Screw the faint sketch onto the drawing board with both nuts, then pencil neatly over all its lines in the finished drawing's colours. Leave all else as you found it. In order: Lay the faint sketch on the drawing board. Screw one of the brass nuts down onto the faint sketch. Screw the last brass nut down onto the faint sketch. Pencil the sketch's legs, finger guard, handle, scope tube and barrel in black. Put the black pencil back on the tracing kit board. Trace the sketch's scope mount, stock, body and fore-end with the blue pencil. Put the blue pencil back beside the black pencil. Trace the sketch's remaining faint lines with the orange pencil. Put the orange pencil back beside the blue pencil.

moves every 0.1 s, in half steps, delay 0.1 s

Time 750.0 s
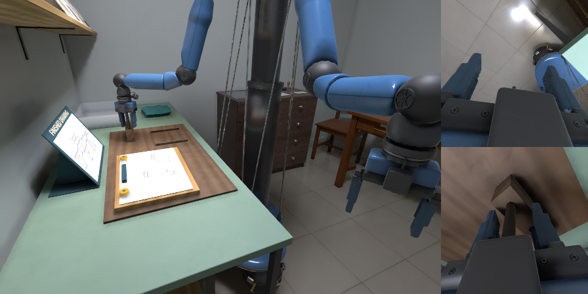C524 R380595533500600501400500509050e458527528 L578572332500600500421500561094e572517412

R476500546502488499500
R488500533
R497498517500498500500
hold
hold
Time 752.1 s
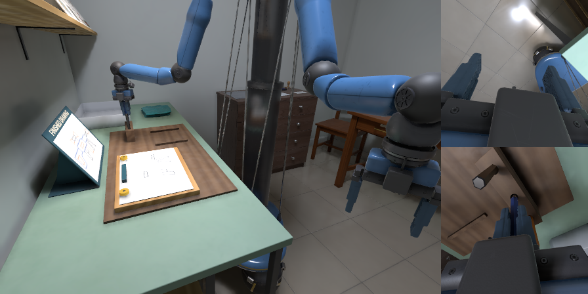C524 R376579542501600501400501502011e454526530 L578572332500600500421500561094e572517412

R524472494
R547494487499502498500
R570514471495504496500
R583524456493508495500
R585526441491512491500
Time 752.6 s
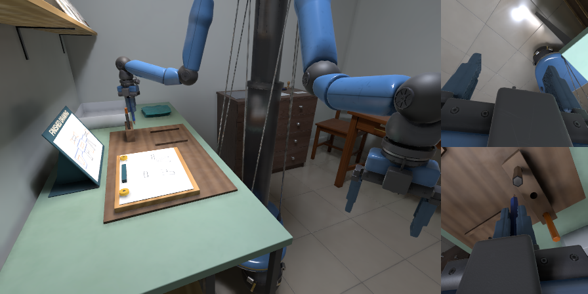C524 R390578536503600498400503506011e467529528 L577572332500600500421500561094e572517412

R579526431490514489500
R571524419489518488500
R563522412487520484500
R554518408485522483500
R548514404486524480500
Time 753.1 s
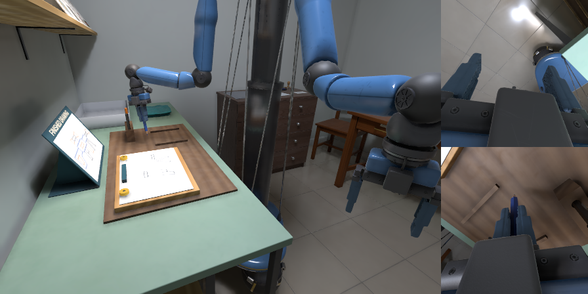C524 R409584513514598486404517522011e480531525 L577572332500600500421500561094e572517412

R542510402486526478500
R533506402486526476500
R526504406486526476500
R520502411487526475500
R515498419489526474500
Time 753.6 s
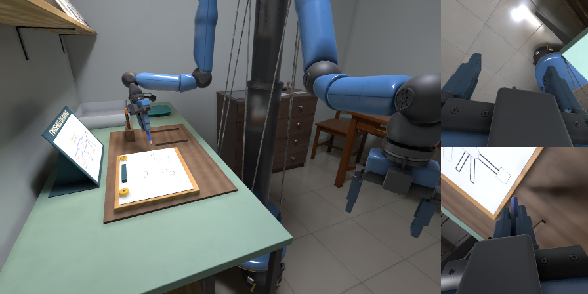C524 R418587488530591470418540540011e478531524 L578572332500600500421500561094e572517412

R509496426489524474500
R505496435491524473500
R503494445491522473500
R502494461493518477500
R501496475495514480500
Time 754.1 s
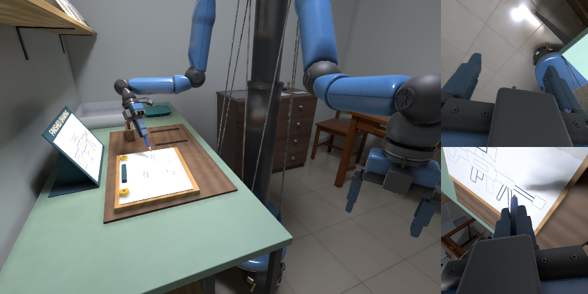C524 R420586471543579456440561551011e471530521 L577572332500600500421500561094e572517412

R498498487495510487500
R500498496498506492500
R502498499500504496500
hold
R500500500499502498500
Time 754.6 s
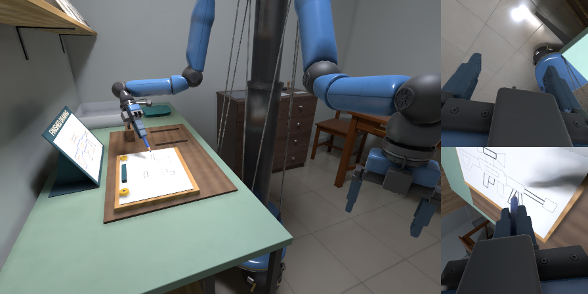C524 R420585469546575452448566553011e469529521 L577572332500600500421500561094e572517412

hold
hold
hold
hold
R501516502
R501532502
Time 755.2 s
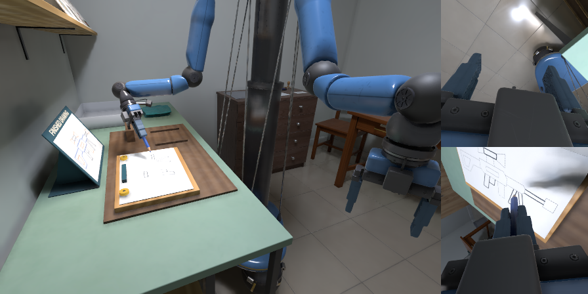C524 R420587470546574452449567553011e468529521 L578572332500600500421500561094e572517412

R498538501
R498534501
R499524503
R502514504
R505506504
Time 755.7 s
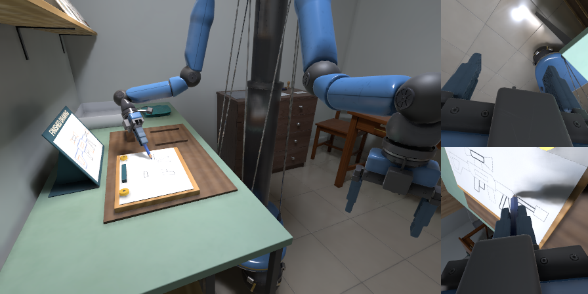C524 R420594470547574451449568553011e466529521 L577572332500600500421500561094e572517412

R509504504
R513504504
R513504504
R513506504
R513504504
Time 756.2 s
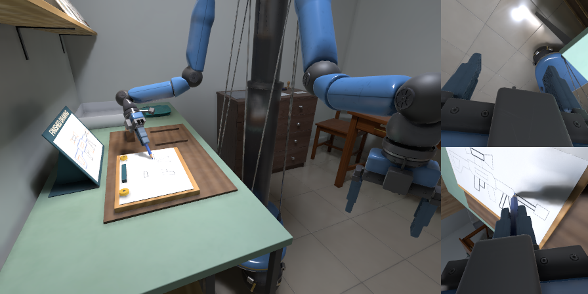C524 R422594471546574450449568553011e469530521 L577572332500600500421500561094e572517412

R513504503
R511504499
R512504496
R512506496
R512506496
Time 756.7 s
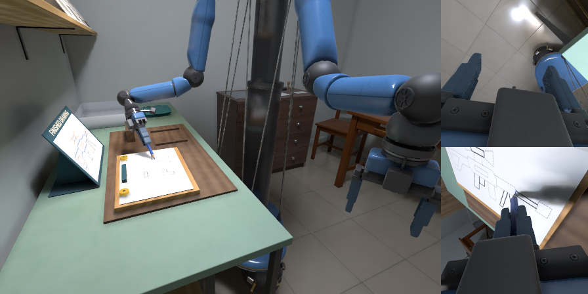C524 R423594470546574451449568553011e470530522 L577572332500600500421500561094e572517412

R512506496
R510506493
R507504492
R506506490
R505506488
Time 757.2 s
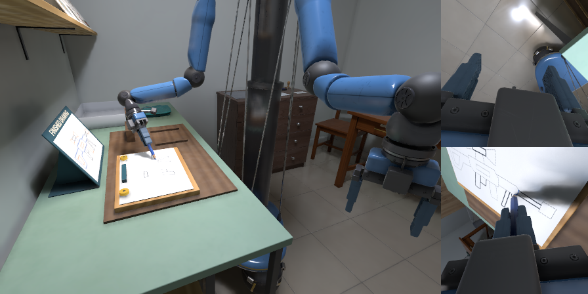C524 R425594469547574451449568553011e471530521 L578572332500600500421500561094e572517412

R507506487
R507504487
R507506487
R505506488
R505506488
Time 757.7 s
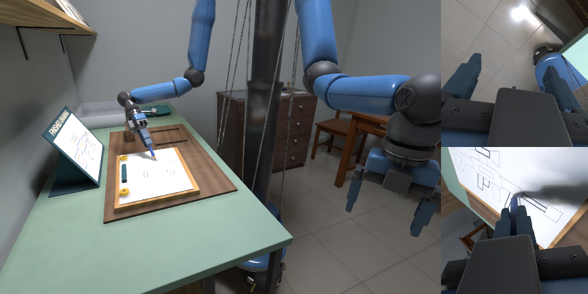C524 R426594466547574451449568553011e471530521 L578572332500600500421500561094e572517412

R505504488
R507504487
R507506487
R505506488
R505506488
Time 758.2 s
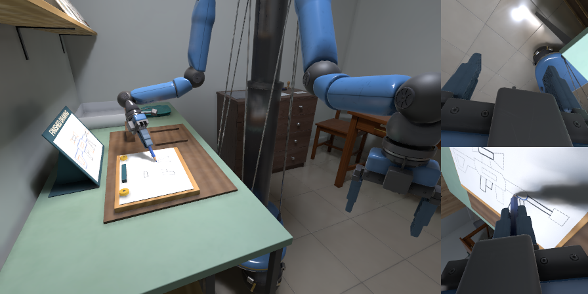C524 R427594464547574451449568553011e471530521 L578572332500600500421500561094e572517412

R505504488
R505504488
R507506487
R505506488
R505506488
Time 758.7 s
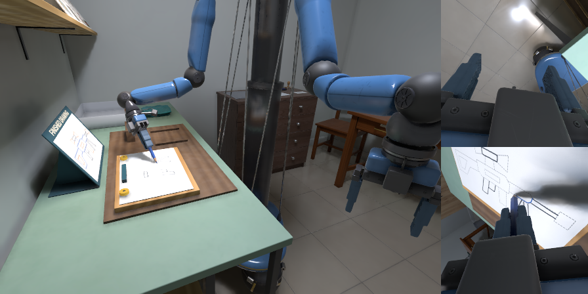C524 R428594461547574451449568553011e471530520 L578572332500600500421500561094e572517412

R507504487
R507506487
R505506488
R505506488
R504504489
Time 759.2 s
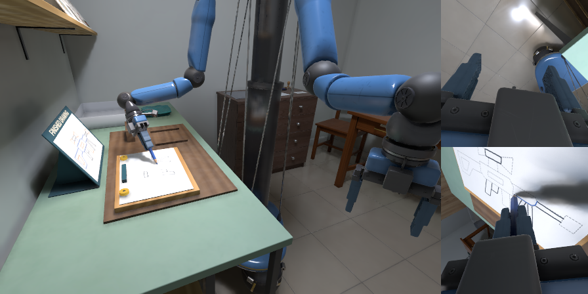C524 R429594459547574451449568553011e471530520 L578572332500600500421500561094e572517412

R498504492
R493504495
R489504496
R488504495
R487504496
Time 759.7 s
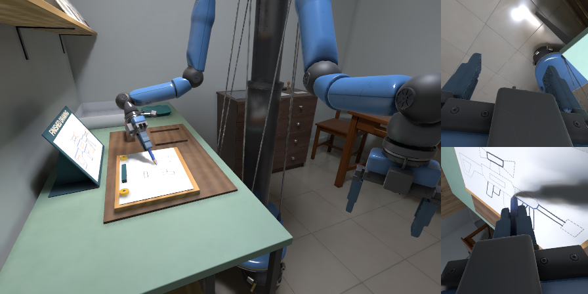C524 R427594458548573451449568553011e469529519 L578572332500600500421500561094e572517412

R487504496
R487504497
R489504496
R493504495
R494504492
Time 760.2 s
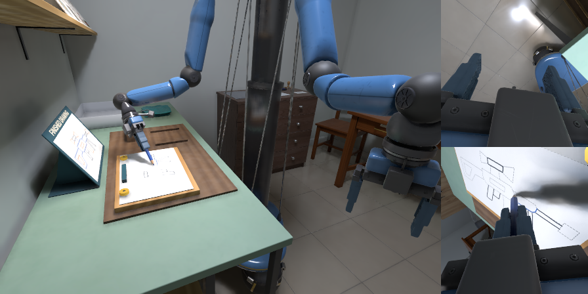C524 R425594457548573451449568553011e467529518 L578572332500600500421500561094e572517412

R495504489
R495504489
R495504489
R494504488
R495504489
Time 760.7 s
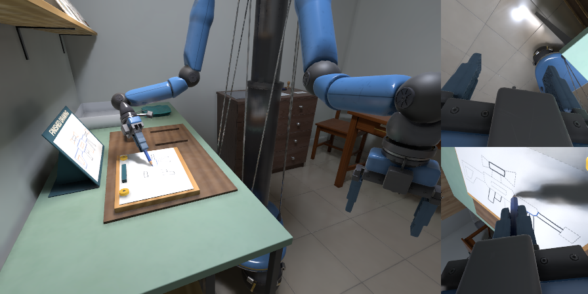C524 R424594454547573452449568553011e465529517 L578572332500600500421500561094e572517412

R495504491
R495504491
R495504491
R496504493
hold
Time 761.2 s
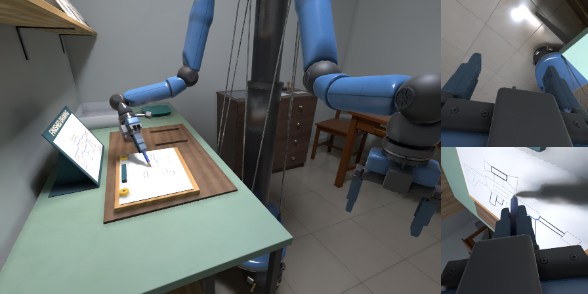C524 R424594453548573452449568553011e464528516 L578572332500600500421500561094e572517412

hold
R502504495
R503504492
R504504489
R505506488
R505506488
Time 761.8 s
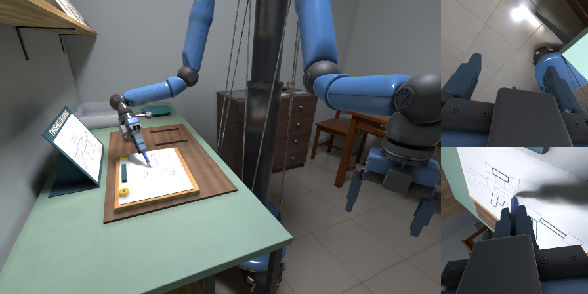C524 R424594452547574451449568553011e464528515 L578572332500600500421500561094e572517412

R505506488
R506506486
R506506486
R505506488
R505506488
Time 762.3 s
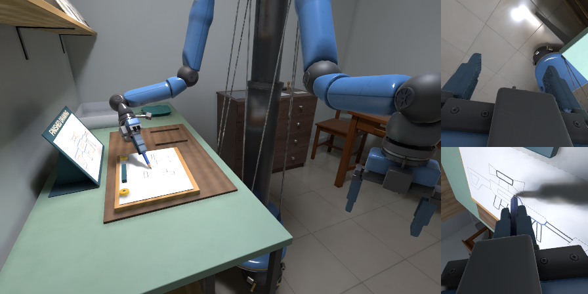C524 R425594449547574451449568553011e464528515 L578572332500600500421500561094e572517412

R507506487
R507506487
R507506487
R507506487
R507506487
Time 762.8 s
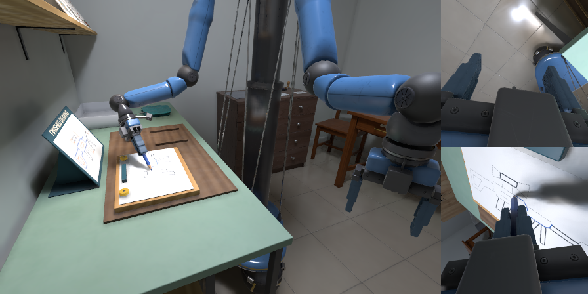C524 R426594446547574451449568553011e464528514 L578572332500600500421500561094e572517412

R505506488
R505506488
R507506487
R507506487
R507506487
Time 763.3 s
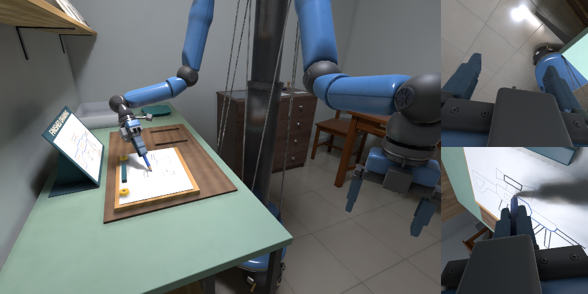C524 R427594444547574451449568553011e464528513 L578572332500600500421500561094e572517412

R507506487
R507506487
R505506488
R505506488
R507506487
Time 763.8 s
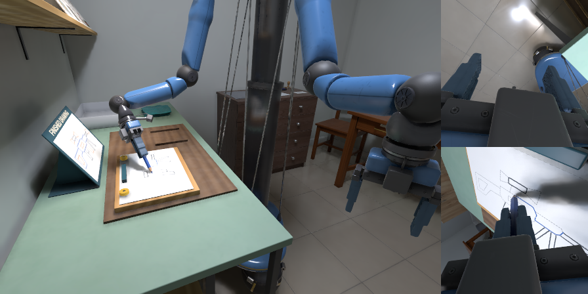C524 R428594441547574451449568553011e464528512 L578572332500600500421500561094e572517412

R507506487
R505506488
R504506489
R499506494
R494504496
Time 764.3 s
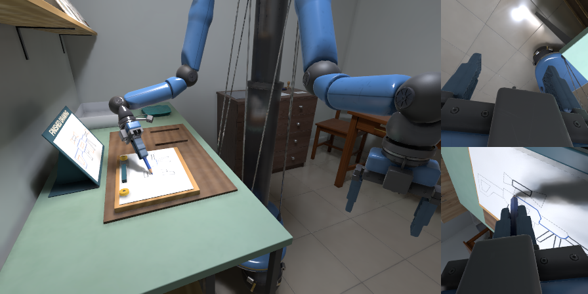C524 R429594439547574451449568553011e463527511 L578572332500600500421500561094e572517412

R489504496
R487504496
R487504497
R488504499
R488504499
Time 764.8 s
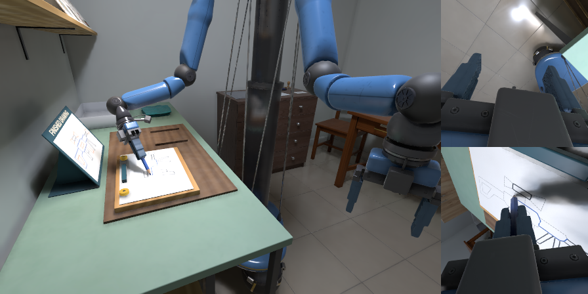C524 R427594438548573451449568553011e461527510 L578572332500600500421500561094e572517412

R487504497
R487504497
R490504498
R494498496
R495492498
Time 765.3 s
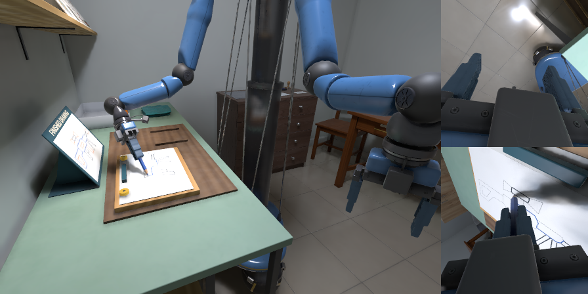C524 R425594438548573451449568553011e459526509 L578572332500600500421500561094e572517412

R496492509
R495496521
R493500526
R493502526
R495506516
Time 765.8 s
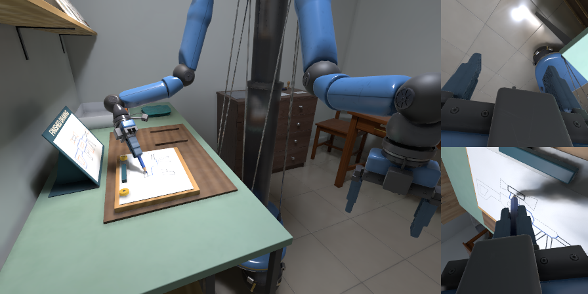C524 R423593442546574451449567553011e461527511 L577572332500600500421500561094e572517412

R497510508
R503506505
R507506505
R511504508
R513504509
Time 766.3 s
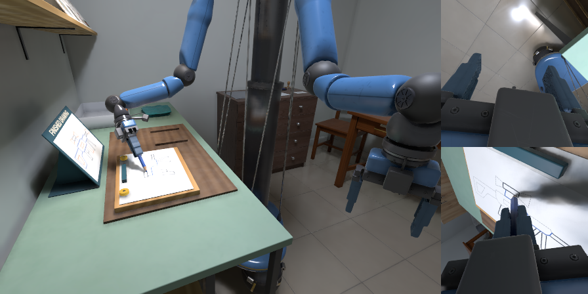C524 R423594444546574450449568553011e462527513 L578572332500600500421500561094e572517412

R513504507
R513506507
R513506507
R513504507
R514504506
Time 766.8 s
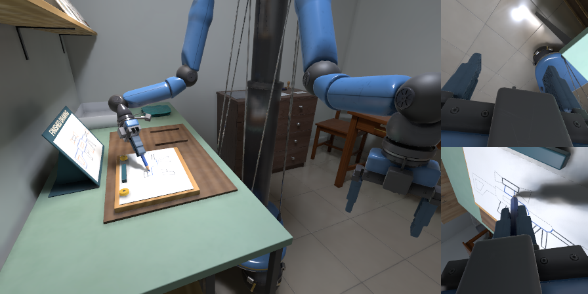C524 R425594445546573450449568553011e464528514 L577572332500600500421500561094e572517412

R512504505
R508498503
R507492496
R506492481
R510498470
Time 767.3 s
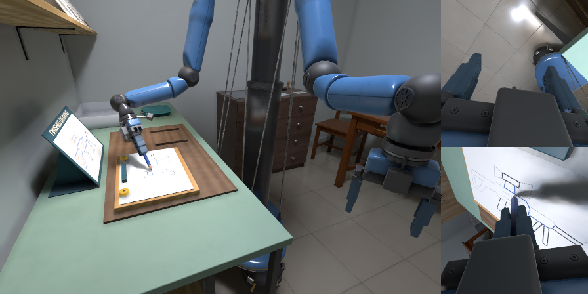C524 R427593445546574452448567553011e465528514 L578572332500600500421500561094e572517412

R511500468
R510502470
R506506486
R502510499
R500506500
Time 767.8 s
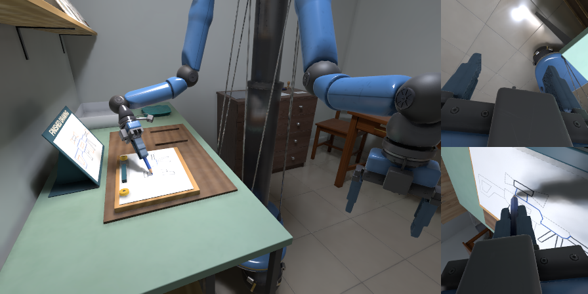C524 R429594439546574452448567553011e464528512 L577572332500600500421500561094e572517412

R502506495
R503504492
R504506491
R504506489
R505506488
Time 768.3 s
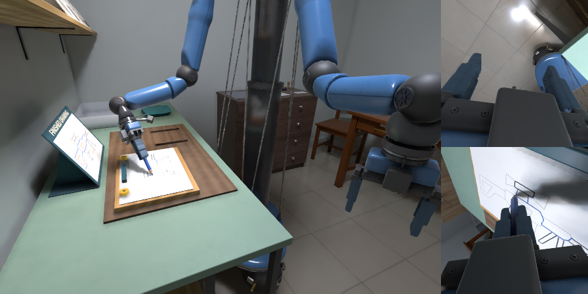C524 R430594438547574451449568553011e464527511 L577572332500600500421500561094e572517412

R505506488
R504506491
R504506491
R504506489
R505506488
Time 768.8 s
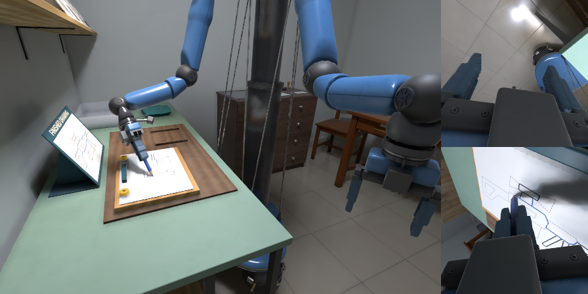C524 R430594435547574451449568553011e463527510 L578572332500600500421500561094e572517412

R506506490
R504506491
R504506491
R504506491
R504506491
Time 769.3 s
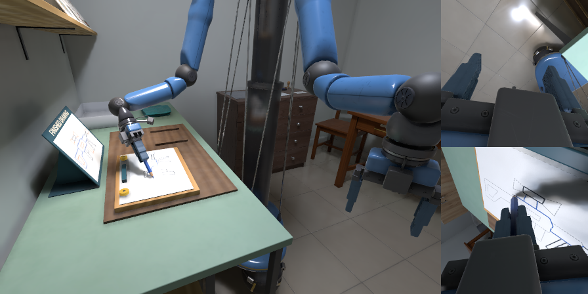C524 R431594433547574451449568553011e463527509 L578572332500600500421500561094e572517412

hold
hold
hold
R505504502
R510504506
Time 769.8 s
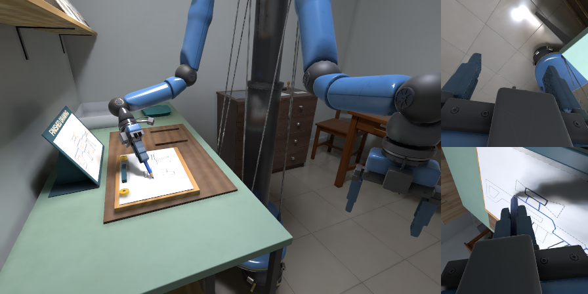C524 R432594432547574451449568553011e463527509 L578572332500600500421500561094e572517412

R513506507
R512506505
R508504498
R505504493
R504504489
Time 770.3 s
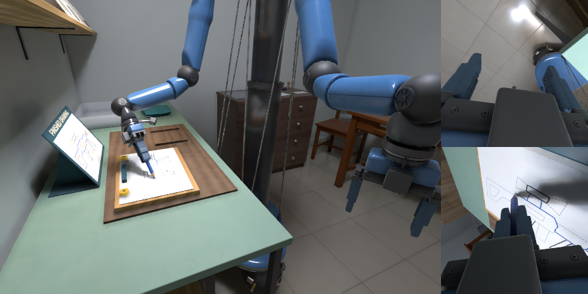C524 R433594432546574451449567553011e465527510 L578572332500600500421500561094e572517412

R505506488
R505506488
R504506491
R504504491
R505504488
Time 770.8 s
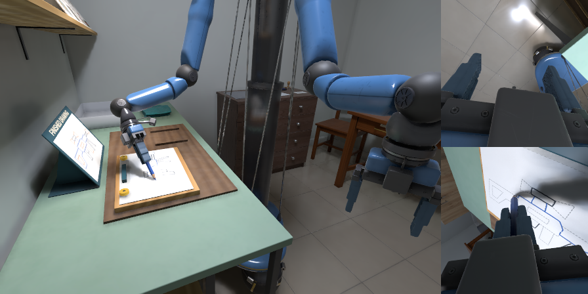C524 R434594429547574451449568553011e464527508 L578572332500600500421500561094e572517412

R505506488
R506506490
R506506490
R505506488
R505506488
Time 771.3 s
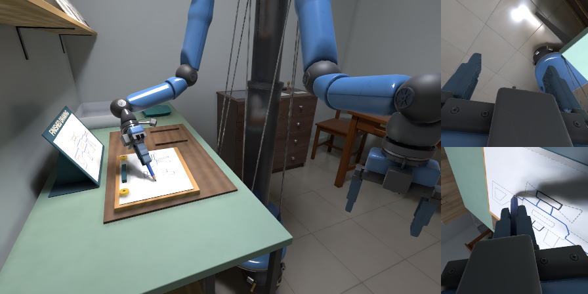C524 R435594427547574451449568553011e464527507 L578572332500600500421500561094e572517412

R504504489
R504504489
R505506488
R506506490
R506506490
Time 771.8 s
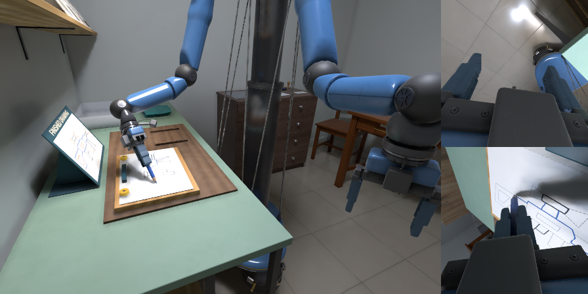C524 R436594424547574451449568553011e463526506 L578572332500600500421500561094e572517412

R505504488
R505506488
R504506489
R504506491
R506504490
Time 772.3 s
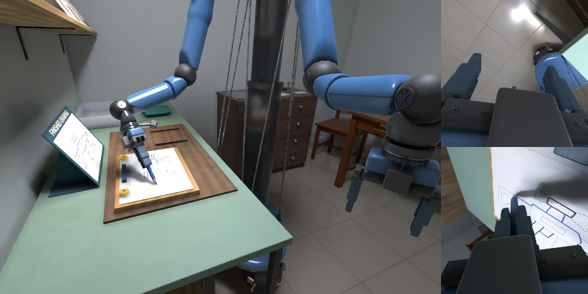C524 R437594422547574451449568553011e463526504 L578572332500600500421500561094e572517412

R505504488
R505506488
R505506488
R505506488
R505506488
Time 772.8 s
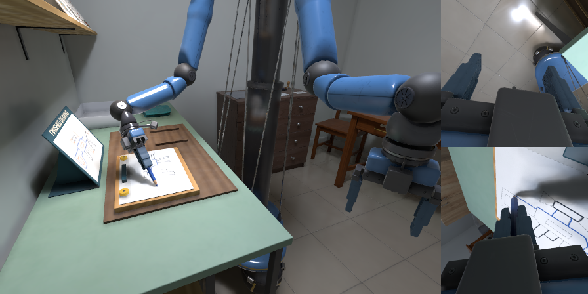C524 R439594419547574451449568553011e462525503 L578572332500600500421500561094e572517412

R504506491
R504506491
R505504488
R505504488
R506506490
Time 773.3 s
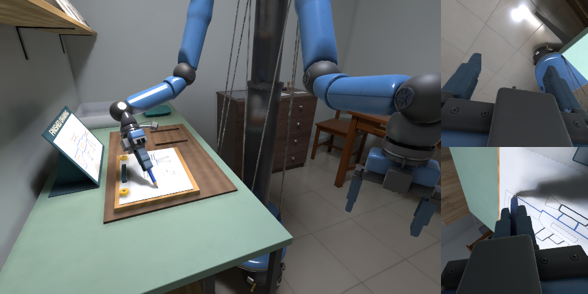C524 R439594417547574451449567553011e462525502 L578572332500600500421500561094e572517412

R506506490
R504506489
R504506489
R505504488
R505504488
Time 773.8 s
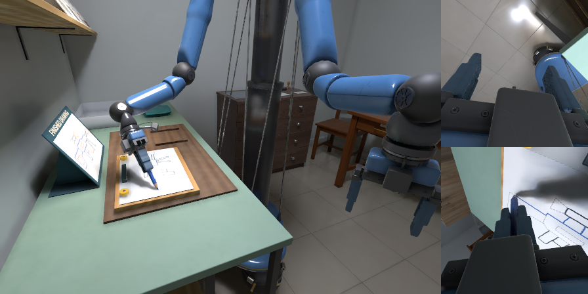C524 R440594414547574451449568553011e462524500 L578572332500600500421500561094e572517412

R505506488
R504506491
R504506491
R505504493
R508504498
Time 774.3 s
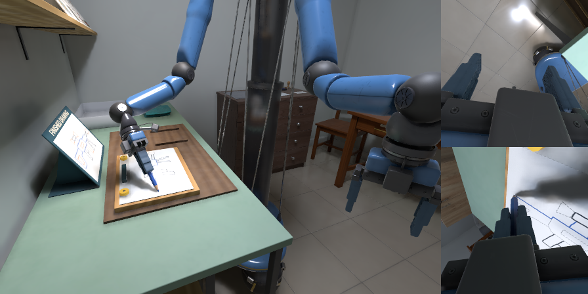C524 R441594412547574451449568553011e462524499 L578572332500600500421500561094e572517412

R511506504
R513506507
R514506506
R514504506
R513504507
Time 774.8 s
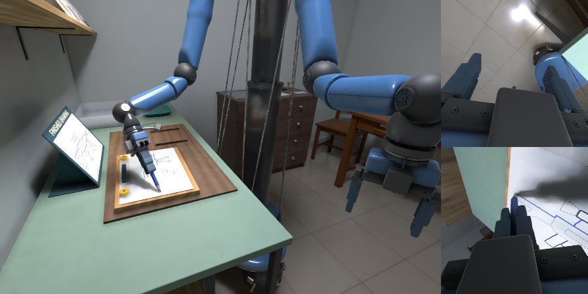C524 R444594412546574450449568553011e464525501 L578572332500600500421500561094e572517412

R513504507
R513506507
R513506507
R513504507
R514504506
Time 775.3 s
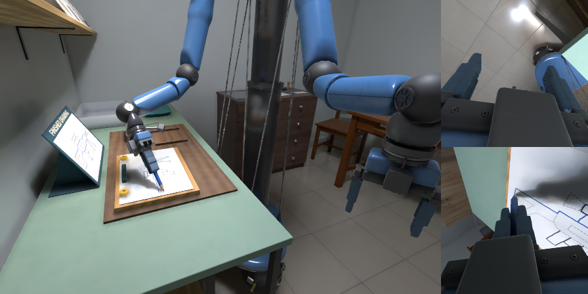C524 R446594413546574450449568553011e466526503 L577572332500600500421500561094e572517412

R513504504
R513506507
R513506507
R513504507
R514504506
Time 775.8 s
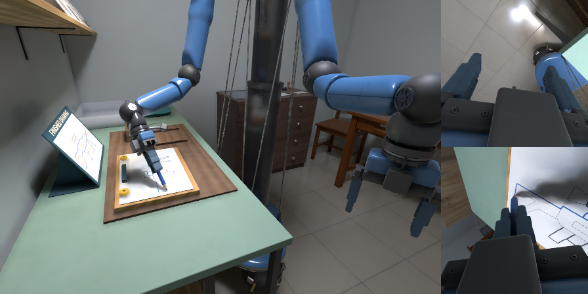C524 R449594414546574450449568553011e468527504 L577572332500600500421500561094e572517412

R514504506
R513506507
R512506505
R513504507
R513504507
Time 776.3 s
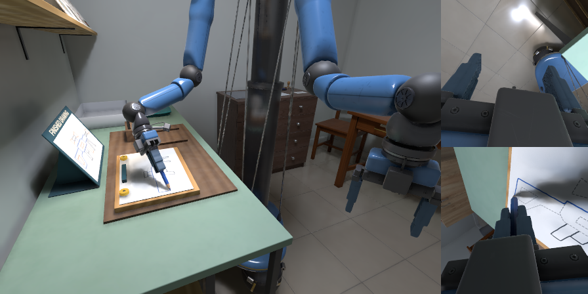C524 R452594415546574450449568553011e469528506 L577572332500600500421500561094e572517412

R514504506
R514504506
R513506507
R512506505
R512504505
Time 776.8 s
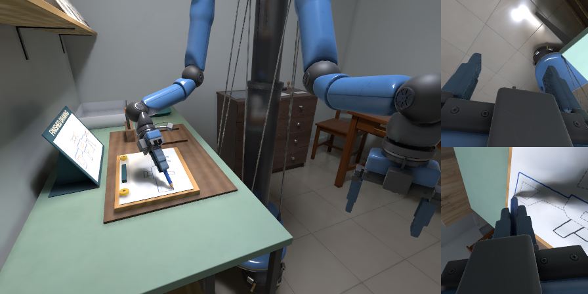C524 R454594415546574450449568553011e471528508 L577572332500600500421500561094e572517412

hold
hold
hold
R499504507
R496504511
R495504512
